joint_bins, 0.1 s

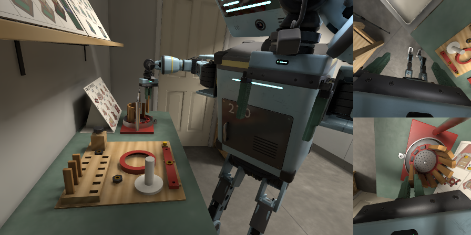R joints 103 135 -90 100 -87 87 -118, 56 -710 193, 1 0 -100, 99 -13 1, 11. L joints 116 36 -67 108 108 -114 78, 402 159 384, 0 0 -100, 0 -100 0, 110. Torso joints 479. Base. Camera 760 266 494, -67 -66 -34, -72 69 8

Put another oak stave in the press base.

130 128 122 128 126 124 125 0 128 128 128 128 128 128 128 255 128 128 128 128
